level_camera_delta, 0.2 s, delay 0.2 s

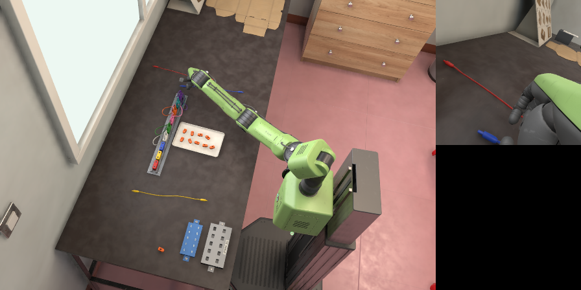R -29 1636 1394, -26 96 10, 2 -9 100, 10, tips 17 29 106, 18 64 108, 6 44 74, -10 40 66. Base. Camera 1669, 6 84 53, 100 -7 0

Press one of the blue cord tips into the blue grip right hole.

R483520505490507508501t500500501i500500500m500500500r500500500 B500500500
